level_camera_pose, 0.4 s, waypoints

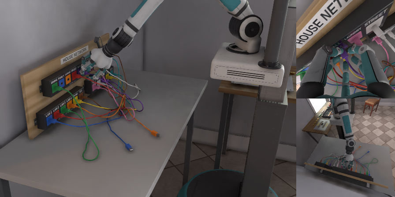R -260 524 1414, -66 72 23, 68 70 -23, 33, tips 0 -24 147, 23 -8 146, 14 20 147, -14 21 147, -23 -8 147. Base. Camera 707, 1 41 91, 100 -3 0
R435631604434572523568570477033t500500500i500500500m500500500r500500500l500500500 B500500500

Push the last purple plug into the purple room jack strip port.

R436632603415544530542590486030t500501500i499501500m499498499r501498499l502501500
